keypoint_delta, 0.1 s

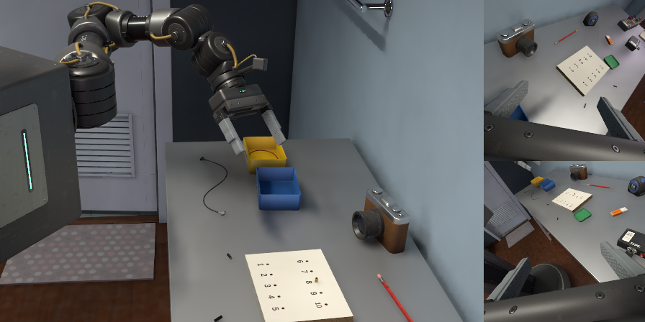R -100 553 536, 27 51 82, 92 11 -38, 110. L 52 566 1197, 46 66 -59, -70 -14 -71, 110. Camera 1533, 1 45 89, 100 -3 0

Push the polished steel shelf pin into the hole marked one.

R500493500 L500492500
